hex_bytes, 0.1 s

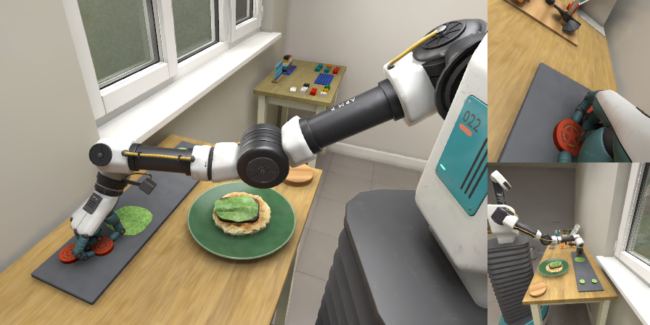R -306 576 477, -1 100 -1, -58 -1 -82, 25, tips 16 20 106, 17 75 107, 6 44 68, -10 41 61, -21 40 55. Base. Camera 582, 1 57 82, 100 -2 0

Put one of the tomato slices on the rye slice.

80080379B800800800C67800800800800800800800800800800800800800800800800800800
